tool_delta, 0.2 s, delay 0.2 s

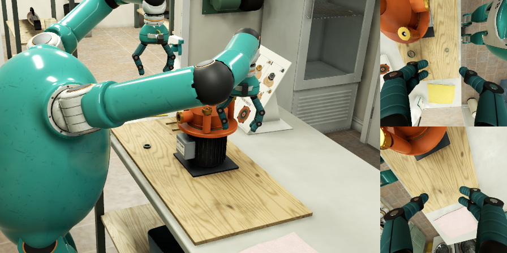R 158 588 1309, 0 100 0, 100 0 6, 59, tips 0 -39 145, 12 38 147, -12 37 147. L -94 523 1561, 1 100 0, -96 1 -26, 60, tips 0 39 145, 12 -38 146, -12 -38 146. Base. Camera 813, 2 42 91, 100 -4 0

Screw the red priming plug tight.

R500501500500500500501t500500500i500501500m500500500 L499501507499500500501t500500500i500500500m500500500 B500500500
